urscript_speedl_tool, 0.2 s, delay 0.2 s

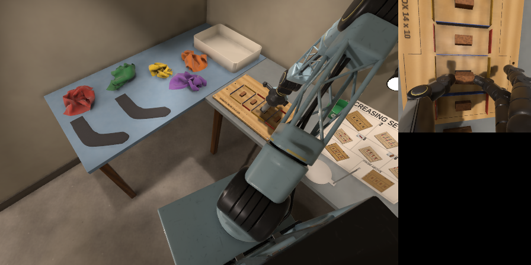R 403 862 754, -5 96 27, 77 -14 62, 37, tips 0 -31 176, 30 94 176, 0 29 177, -30 95 176. Base. Head -25 56. Camera 922, 0 83 55, 100 0 0

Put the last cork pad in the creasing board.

speedl(in_tool([-0.004, -0.006, 0.019, 0.00, 0.00, 0.00]), a=5)
rq_move(217)
set_thumb([0.000, 0.000, 0.000])
set_index([0.000, 0.000, 0.000])
set_middle([0.000, 0.000, 0.000])
set_ring([0.000, 0.000, 0.000])
set_base([0.000, 0.000, 0.00])
set_head([0.00, 0.00])
